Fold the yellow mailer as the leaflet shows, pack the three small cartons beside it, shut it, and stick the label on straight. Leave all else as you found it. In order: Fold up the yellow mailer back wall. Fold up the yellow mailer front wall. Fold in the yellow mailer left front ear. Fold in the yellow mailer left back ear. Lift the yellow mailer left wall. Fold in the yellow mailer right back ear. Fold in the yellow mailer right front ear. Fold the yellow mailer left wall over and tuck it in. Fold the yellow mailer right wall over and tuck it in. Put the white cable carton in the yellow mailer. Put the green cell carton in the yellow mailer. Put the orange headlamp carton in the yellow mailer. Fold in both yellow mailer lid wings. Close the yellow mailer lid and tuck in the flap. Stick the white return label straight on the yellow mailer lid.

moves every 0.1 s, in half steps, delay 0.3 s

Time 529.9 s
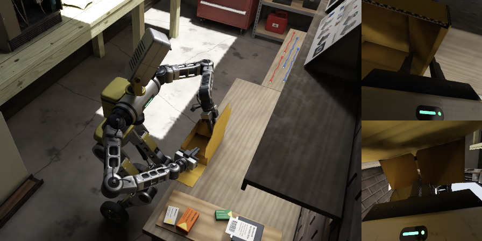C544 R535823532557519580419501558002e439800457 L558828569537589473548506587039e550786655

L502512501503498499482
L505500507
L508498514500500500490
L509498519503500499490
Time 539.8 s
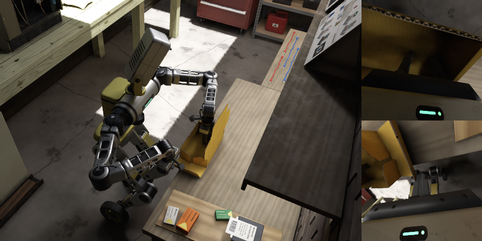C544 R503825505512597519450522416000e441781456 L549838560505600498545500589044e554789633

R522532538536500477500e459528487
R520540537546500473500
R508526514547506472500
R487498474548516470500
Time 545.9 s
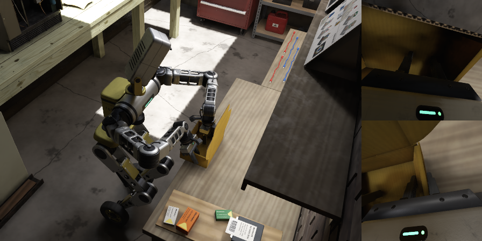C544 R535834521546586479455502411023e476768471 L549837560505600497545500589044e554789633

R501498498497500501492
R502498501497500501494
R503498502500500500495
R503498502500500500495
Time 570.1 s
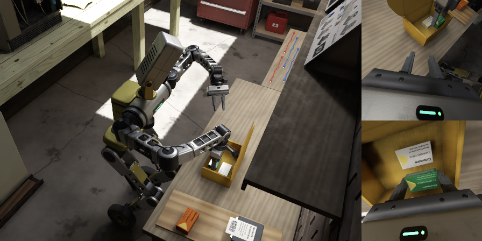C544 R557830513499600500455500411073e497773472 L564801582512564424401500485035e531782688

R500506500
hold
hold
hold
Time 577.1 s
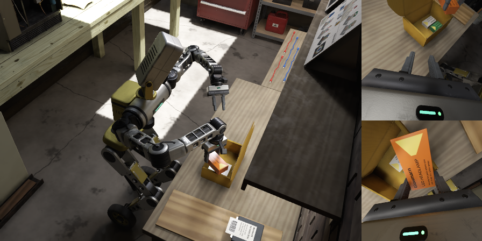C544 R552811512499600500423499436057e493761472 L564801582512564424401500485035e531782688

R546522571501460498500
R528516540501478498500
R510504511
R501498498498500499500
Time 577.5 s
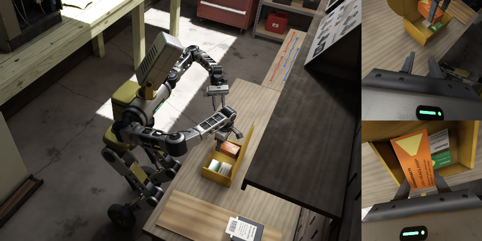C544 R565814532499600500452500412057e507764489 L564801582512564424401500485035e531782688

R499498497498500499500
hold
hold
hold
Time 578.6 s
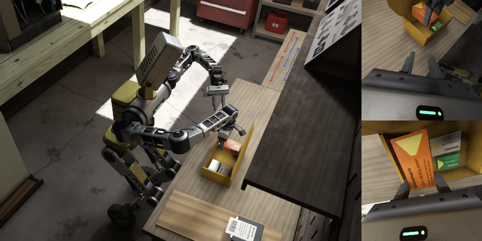C544 R566815533500600500455500411057e509766490 L564801582512564424401500485035e531782688

R499552502
R500540500
R500528500
R500518500
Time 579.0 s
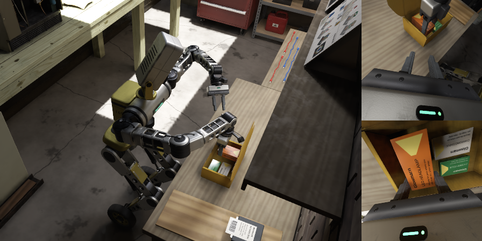C544 R566829533500600500455500411057e510772489 L564801582512564424401500485035e531782688

R500508500
R500502500
hold
hold
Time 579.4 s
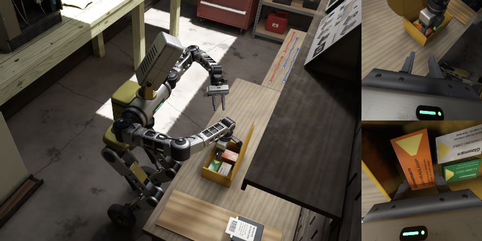C544 R566835533500600500455500411057e510775489 L564801582512564424401500485035e531782688

R500500500500500500510 L516494489505508499500
R500496500500500500509 L533486480510518499500
R501472498 L538484474513520498500
R500440500e493464500 L536486475513520498500
R498410496e491448504 L536484475513520498500
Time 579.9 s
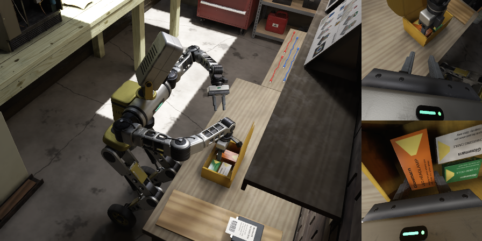C544 R566835533500600500455500411067e510774489 L567800580509566425401501490035e537783684

R494396490502504501496 L536484475513518498500
R484402472505522503500 L536486475514518496500
R472418453510544503495 L537486476514520496500
R464432439511558504500 L538484474513520498500
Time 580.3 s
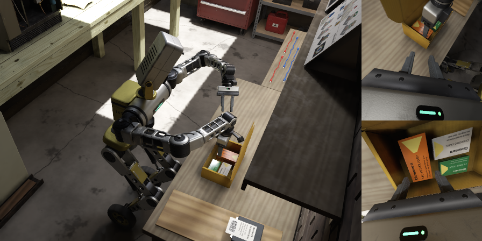C544 R566820533500600500455500411062e508765489 L575796575498573432400502506035e551783672

R460438430513562505495 L537484473513518498500
R463442425513564505500 L536486475513518498500
R469446422513564505494 L536486475513520498500
R480454419513564505500 L537486476514520496500
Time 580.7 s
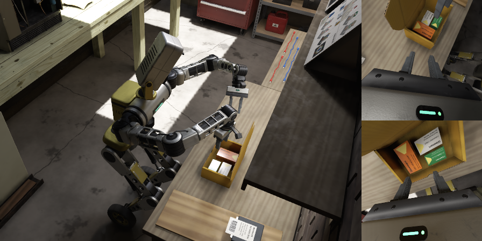C544 R559802521499600507427504432052e498759478 L583793569489580440402502521035e561781657

R491460416513564505495 L537486473514518496500
R499462414513564505500e465490477 L537490473511518497500
R504464414513564505495e470488485 L536494470510516499500
R510468420514564504500 L535498467505510499500
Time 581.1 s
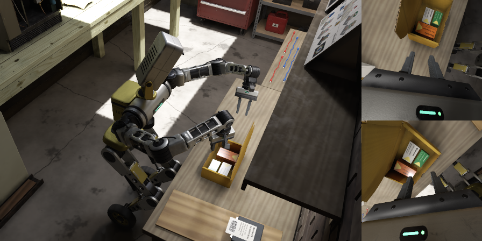C544 R553790504502598518403506476041e487757469 L591790563482585451407501536035e566776641

R519476428513560505500 L533502464
R541488443510542503500 L531506467
R562500458504526500500 L526508471
R564506466502518501500 L521508475
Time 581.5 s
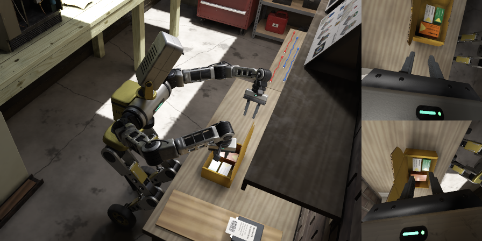C544 R555783485510596526404502526036e482755466 L599789556478588458411499545035e568771626

R539506481 L513504486
hold
hold
hold
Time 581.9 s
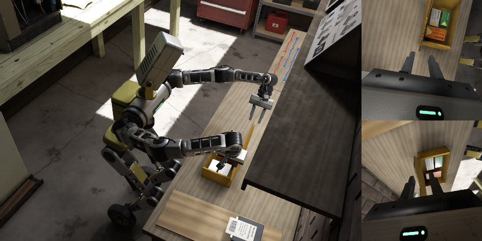C544 R566782476513595528411499545036e493756475 L604790550478588458411499545035e568770618

L500500500
hold
hold
R504532509 L495524488502502501500
R510564518501498503500 L491548476502504501500
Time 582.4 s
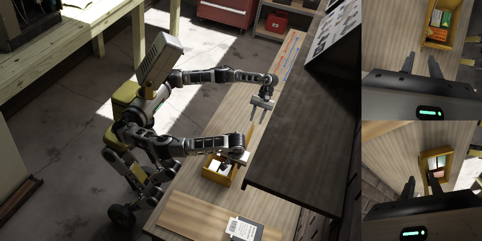C544 R567783476514595528411500545036e493756475 L604790550478588458411500545035e568770618

R512576519 L489558468501504503500
R512566519502498501500 L490552473501504503500
R506540510 L493530484
hold
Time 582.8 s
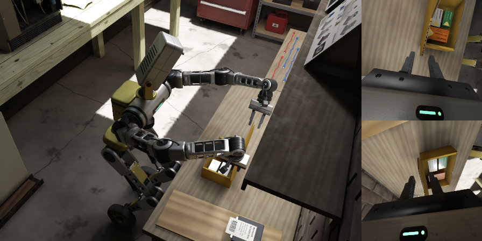C544 R569794479512595528410498544036e493761472 L603798546477588459412498547035e568774617

R499500502 L500500500
R499498502500500500464 L500500500500500500465
hold
hold
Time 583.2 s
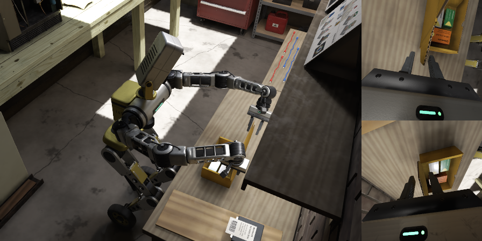C544 R570799480512595529410498543036e493763471 L602802544476588460412498548035e568776616

hold
hold
hold
hold
hold
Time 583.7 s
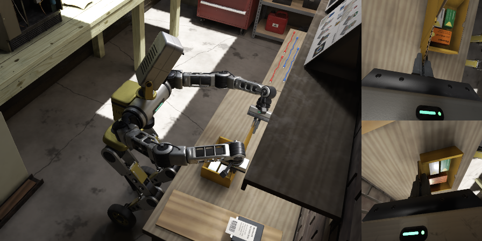C544 R569799480512595529410498543002e493763471 L602803544476588460412498548002e568776616

L499498502
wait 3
R497500501500516500500 L491498504500482500500
R494500503500532500500 L484498507500464500500
R490500508498542499500e463486476 L480498507500456500500
R489500507498548499500 L478500506498452499500
R489500510498552499500 L475500504499448497500e494496557
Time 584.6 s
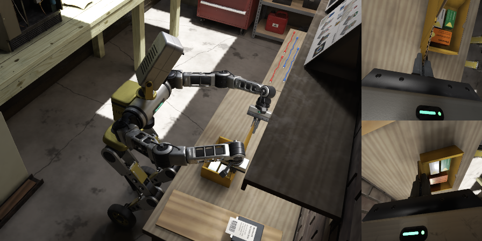C544 R569799480514595528414498551002e490763469 L601802544480588458408498539002e569777622

R488500512498558499500 L474500501499444497500
R489500515499560497500 L473500498499442497500
R489500515498558496500 L472500497498442496500
R491500516499558495500 L472502493496442495500
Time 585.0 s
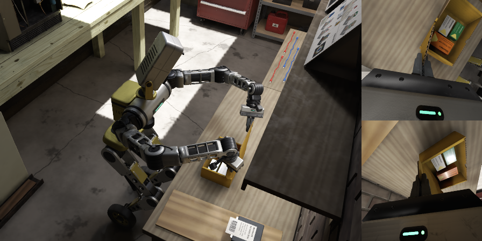C544 R567799482523595521434500575002e484760465 L597802546497588453400500507002e568778632

R493502517499560495500 L473502491496442495500
R494502518500560493500 L475502488495442497500
R494502518500558493500 L476504486493442496500
R497504517501556491500e502472517 L479504485493444496500
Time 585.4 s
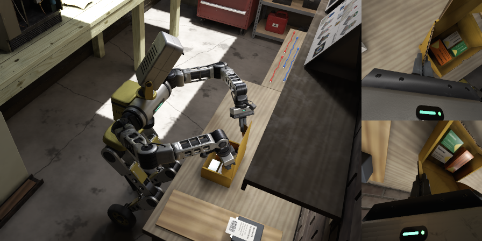C544 R565799486534594504480503598002e477755463 L590803545524586456409503458002e567775638

R497504517502554489500 L479506485491448495500
R497504517501550487500 L481506484491450492500
R496504514499546486500 L483506485489456491500
R495506513500536484500 L486508487487464490500
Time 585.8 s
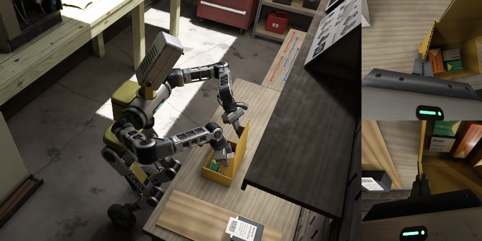C544 R563800489539592490519503598002e476751465 L585803542542583464433503426002e568772632

R493508512497528482500 L486510492486472487500
R489510510493516480500 L488512497487484483500e501502487
R486512508490504478500 L489514503489496480500e502506501
R484516507485498475500 L489518507488504472500e503514511
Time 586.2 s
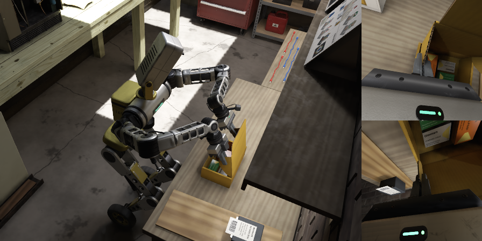C544 R562801492544586475553498585002e477746468 L581805539560576475464498407002e568771622

R483520506481494473500 L489524510488508470500e503516515
R481520505480490474500 L490522508490510469500
R484518504481490477500 L492520509493510473500
R491510504489494487500 L494514506496506484500
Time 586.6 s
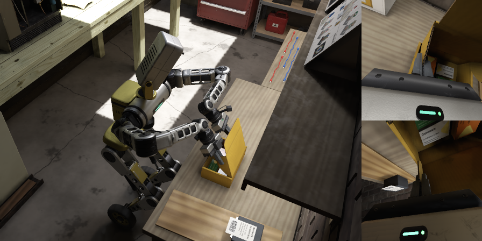C544 R559804494559573466554495584002e474745467 L579809540574560469465495406002e568774623

hold
hold
hold
hold
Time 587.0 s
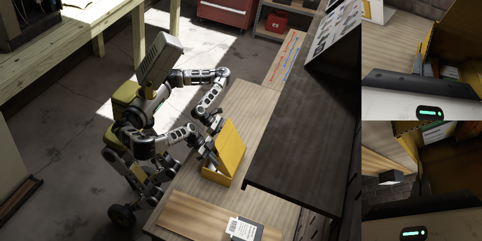C544 R556807495571560463549497587002e473747465 L577812542581545462459497409002e569776624

R502500501500500500516
hold
hold
hold
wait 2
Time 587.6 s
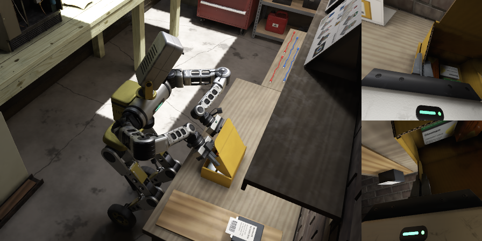C544 R556807495571560463549497587018e473747465 L577812542581545462459497409002e569776624

R495496501
R465472516e477476507
R438448526500498500503
R443454502499482502500
R464470470499466502503
